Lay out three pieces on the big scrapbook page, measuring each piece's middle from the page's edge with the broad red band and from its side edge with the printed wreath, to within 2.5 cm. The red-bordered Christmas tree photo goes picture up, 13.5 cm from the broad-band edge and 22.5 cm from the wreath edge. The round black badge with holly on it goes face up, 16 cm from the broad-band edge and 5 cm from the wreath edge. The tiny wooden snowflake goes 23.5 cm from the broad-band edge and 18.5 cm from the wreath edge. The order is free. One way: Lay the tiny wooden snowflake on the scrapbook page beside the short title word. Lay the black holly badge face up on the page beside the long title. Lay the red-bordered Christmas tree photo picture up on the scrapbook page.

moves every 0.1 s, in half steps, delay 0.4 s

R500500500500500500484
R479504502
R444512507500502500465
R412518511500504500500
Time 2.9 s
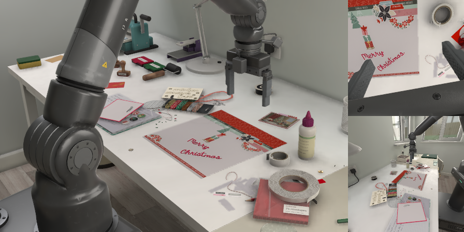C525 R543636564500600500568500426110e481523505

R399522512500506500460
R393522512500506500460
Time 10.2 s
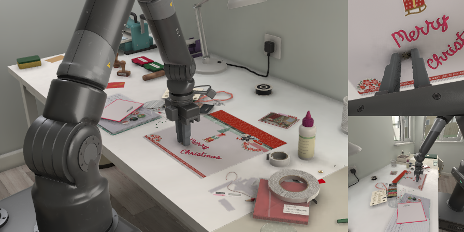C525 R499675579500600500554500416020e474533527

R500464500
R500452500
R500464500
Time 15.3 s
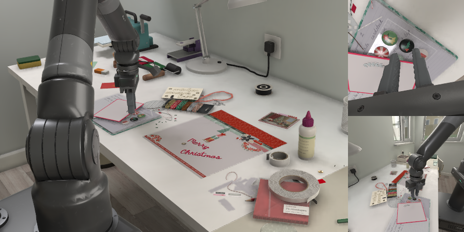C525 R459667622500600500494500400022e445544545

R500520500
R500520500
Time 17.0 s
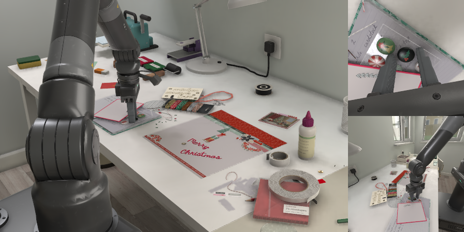C525 R459674622500600500494500400034e445547548

hold
hold
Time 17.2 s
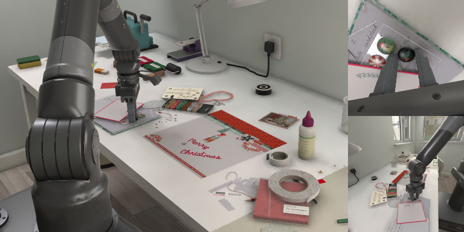C525 R459674622500600500494500400030e445547548

R500494500
R500486500
R500468500
R501458498
R500466500
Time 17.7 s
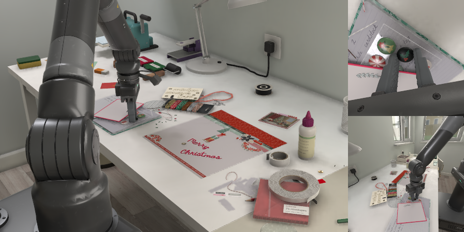C525 R459674622500600500494500400026e445547548

R500486500
hold
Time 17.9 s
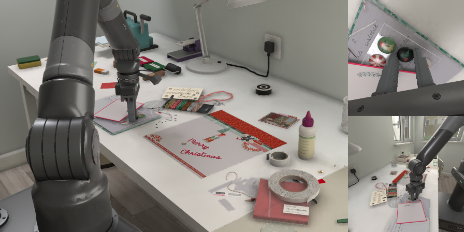C525 R459674622500600500494500400026e445547548

hold
R530496475500490500500
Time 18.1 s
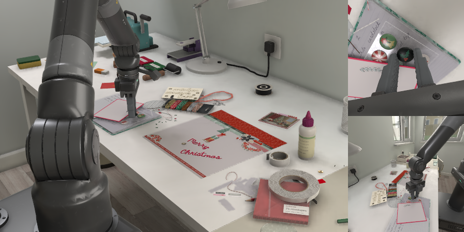C525 R459669622500600500494500400026e445545546

R562490449500480500500
R588490429500472500500
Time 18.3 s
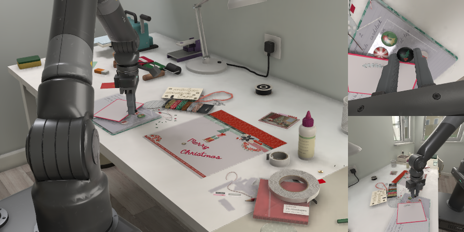C525 R459667622500600500494500400026e444544545

R589494425498468499500
R595498420498466499500
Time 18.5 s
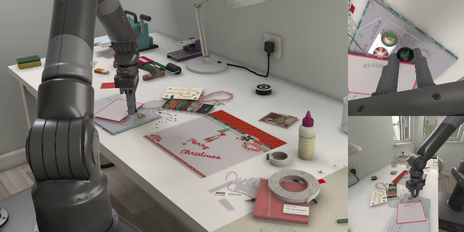C525 R459667622500600500495500400026e444544545

R595500420500464500500
R594502422500462500500
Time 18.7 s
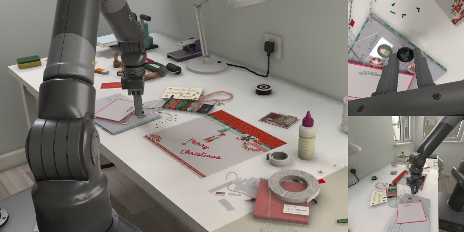C525 R467666616500600501503501400026e448541543

R594502422500460500500
R594502422498460499500
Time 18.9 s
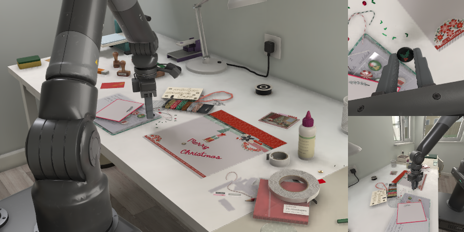C525 R476666608500600500514500401026e454538539

R594500422498460499500
R592502424500460500500
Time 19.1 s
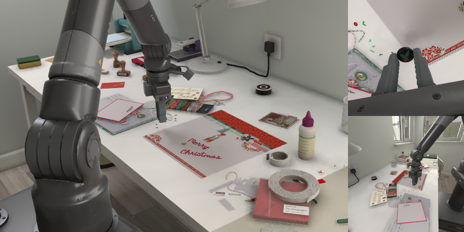C525 R485666600500600500527500404026e460535534

R594502422500462500500
R595502420500466500500
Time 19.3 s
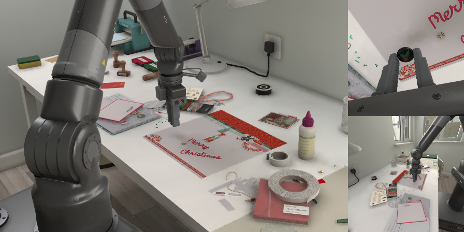C525 R495666592500600500540500408026e466533530

R592502422498468499500
R589510427498474499500
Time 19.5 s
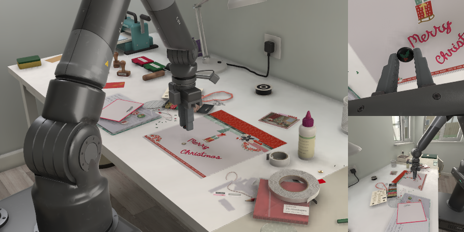C525 R504666585500600500552500415026e472532526

R580520437500482500500
R554534455500490500500
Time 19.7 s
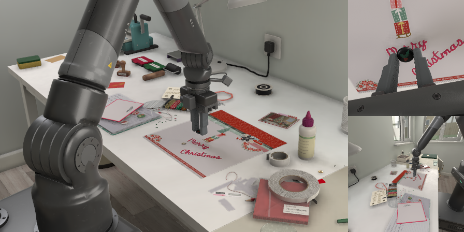C525 R513667577500600500563500422026e478531521

R527542476
R508536494
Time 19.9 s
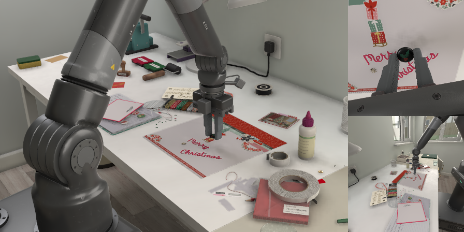C525 R522667569500600500571500430026e483531517

R504522499
R500508500
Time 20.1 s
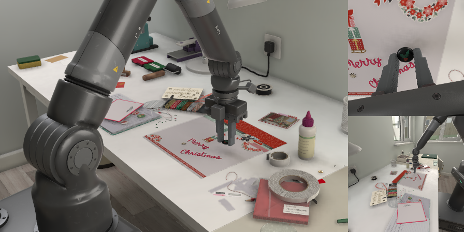C525 R530669563500600500575500433026e489532513

hold
hold
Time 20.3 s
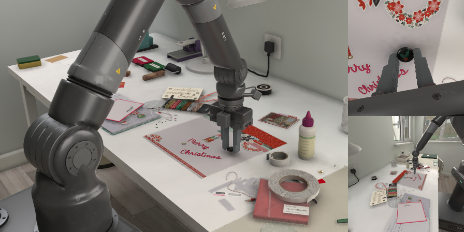C525 R532674561500600500575500434026e492534514

hold
R500498500
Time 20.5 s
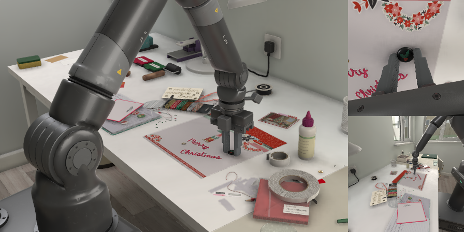C525 R532676561500600500575500434026e493535515

R500498500500500500510
R500498500500500500508
hold
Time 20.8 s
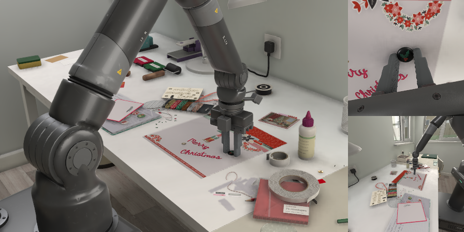C525 R532676561500600500575500434026e493535515

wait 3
R500498500
R500492500
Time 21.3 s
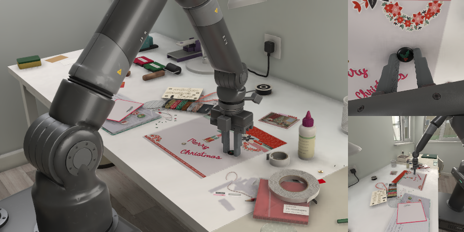C525 R532675561500600500575500434026e493535515

R500482500
R500464500
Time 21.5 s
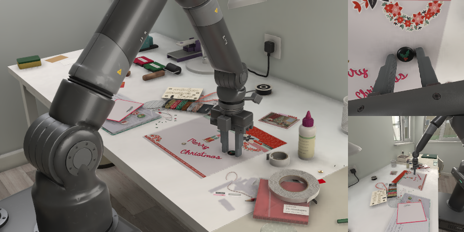C525 R532675561500600500575500434034e493535515

R498452499
R500462500
hold
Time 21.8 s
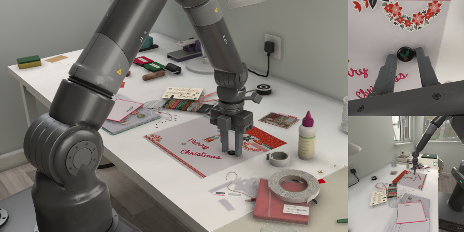C525 R532675561500600500575500434034e493535515

hold
hold
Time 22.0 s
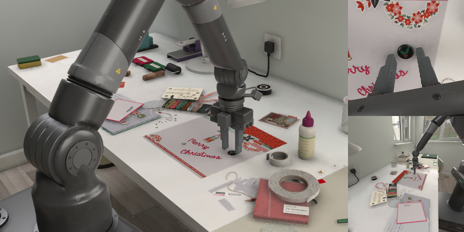C525 R532672561500600500575500434034e492533513

R523492529500500500523
R546484560500500500540e524526519
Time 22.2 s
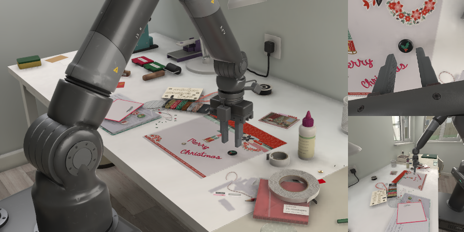C525 R532668561500600500575500434034e490531511

R563484586500500500540
R569488589500502500540
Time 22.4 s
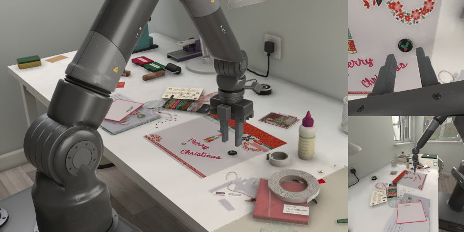C525 R532667561500600500575500434034e490531511

R572494594500502500540
R572496592500500500540
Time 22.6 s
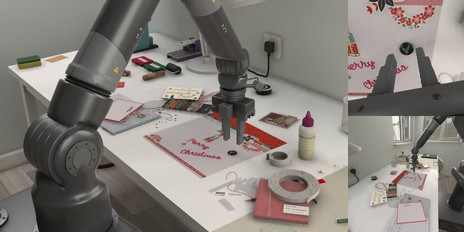C525 R535666565500600500575500434034e491532512

R572500594502500499540
R572502594502500499537
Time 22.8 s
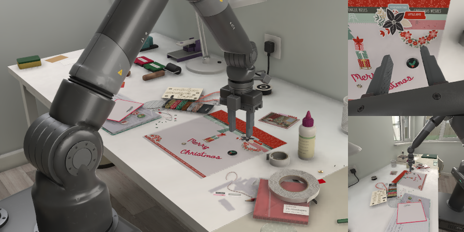C525 R541665573500600500575500434051e494536515

R572506594
R570510592
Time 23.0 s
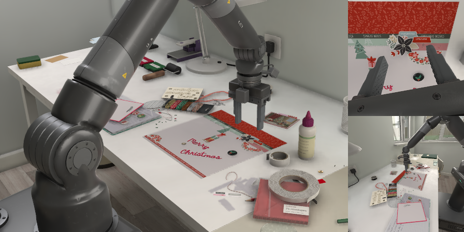C525 R548664583500600499575500433069e497542519

R563512582
R552514568
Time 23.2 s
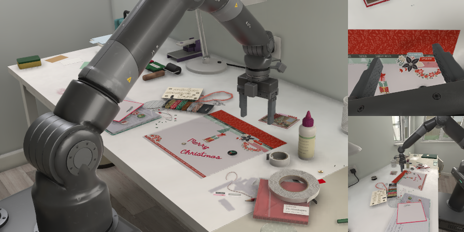C525 R556664592500600500575500433087e501549524

R530510541501502498500
hold
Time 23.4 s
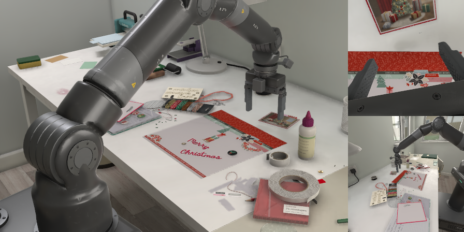C525 R563665601500600500575500433105e505558530

hold
hold
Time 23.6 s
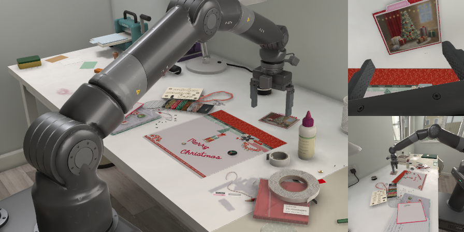C525 R569667609500600500575500433110e508570535

hold
R513518489
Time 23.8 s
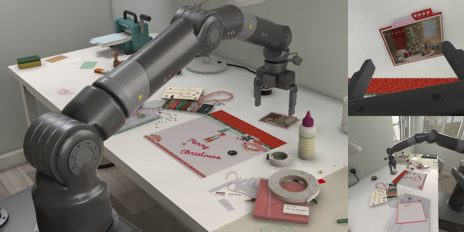C525 R571668613500600500574500433110e509579538

R522534481500498500500
R519540483
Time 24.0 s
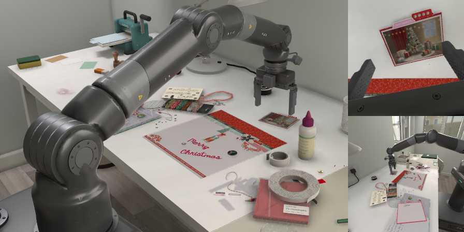C525 R571668613500600500574500433110e509579539

R505526495
R500520500
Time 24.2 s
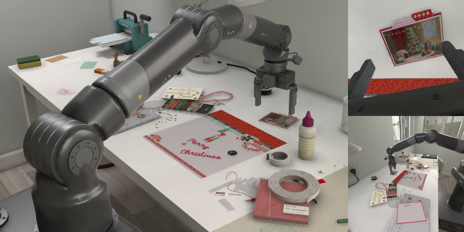C525 R571668612500600500574500433110e509579538

R500516500
hold
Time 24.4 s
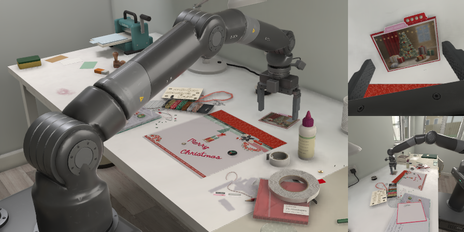C525 R574672610500600500575500433110e511581538

hold
hold
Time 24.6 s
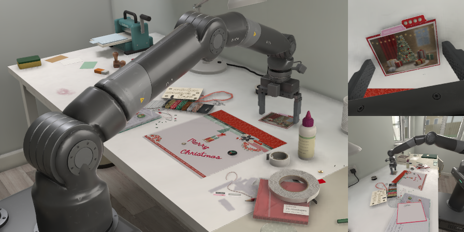C525 R574675610500600500575500434110e511582538

hold
R502504501
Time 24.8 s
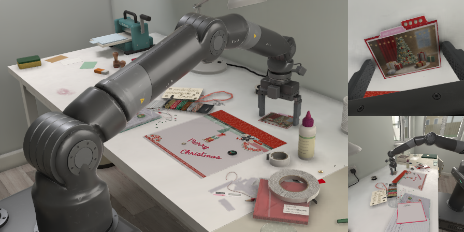C525 R574676610500600500575500433110e512583538

R502506499
R501506498
hold
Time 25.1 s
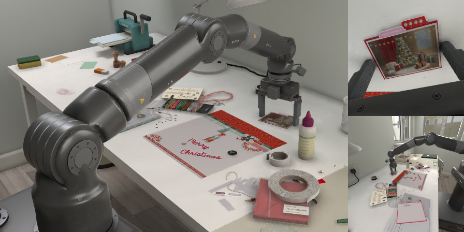C525 R574676610500600500575500433110e512583538

hold
R501506498500500500496
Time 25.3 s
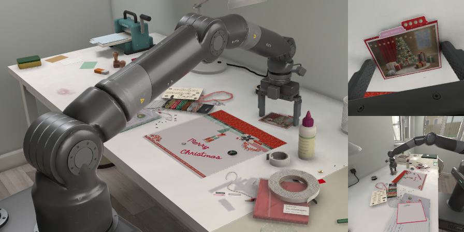C525 R574676610500600500575500433110e512583538

R501504498
R501504498500500500489
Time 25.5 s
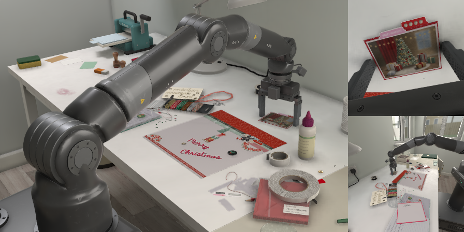C525 R574676610500600500575500434110e512584538

hold
hold
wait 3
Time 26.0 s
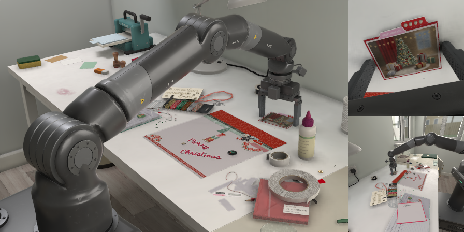C525 R574676610500600500575500434110e512583538

R500502500500500500495
R500498500
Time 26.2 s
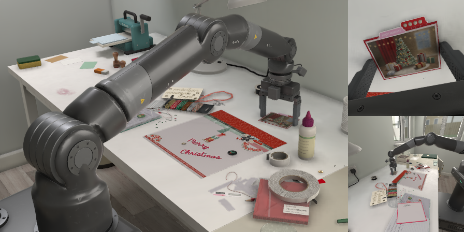C525 R574676610500600500575500434103e512583538

R500496500
hold
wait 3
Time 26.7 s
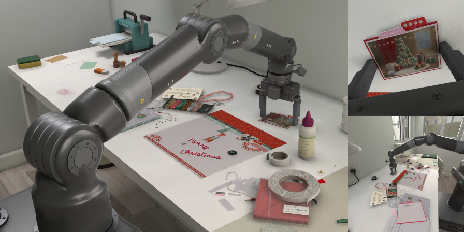C525 R574676610500600500575500434103e512583538

hold
R500492500
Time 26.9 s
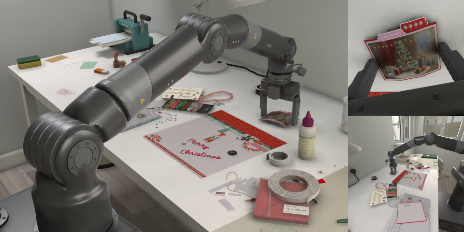C525 R574676610500600500575500434099e512583538

R500484500
R500468500
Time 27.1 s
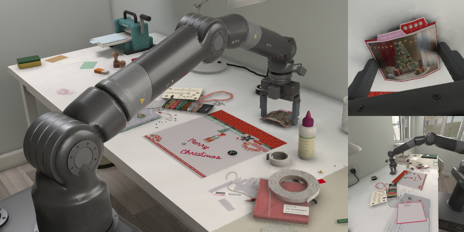C525 R574676610500600500575500434099e512583538

R500462500
R500470500
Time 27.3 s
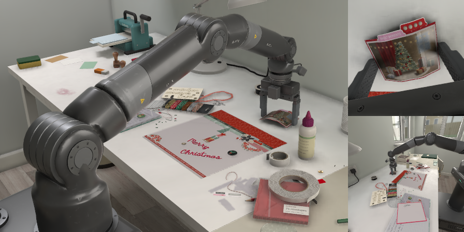C525 R574676610500600500575500434099e512583538

hold
hold
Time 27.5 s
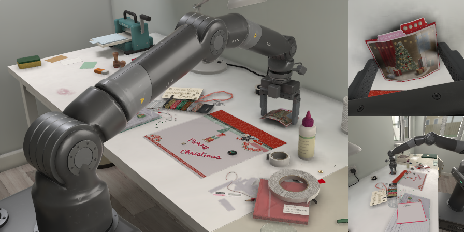C525 R574675610500600500575500434099e512582538

hold
R460488493494506507500
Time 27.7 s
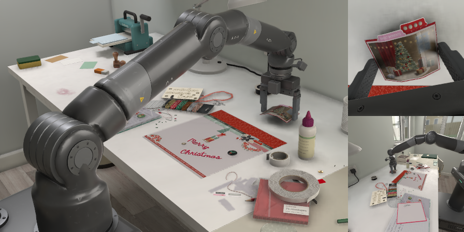C525 R574671610500600501575500434099e511580537

R418478488489510511500
R384476485485514519500
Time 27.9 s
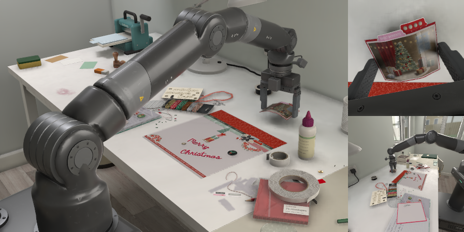C525 R574669610500600500575500434099e511580537

R377488481482516522500
R373496480479518523500
R370498481479516525500
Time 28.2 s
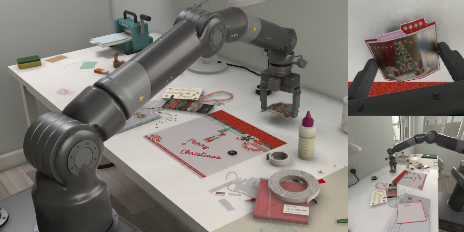C525 R573669609499600499574500433099e511579537

R370502481479516525500
R370500481481518524500
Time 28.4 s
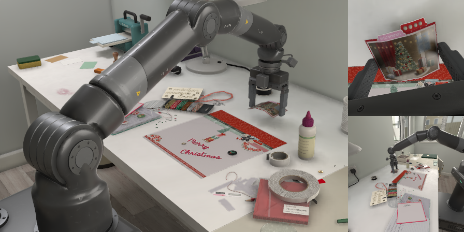C525 R561666608493600495571501429099e507572537

R376504483482516520500
R388508484485512517500
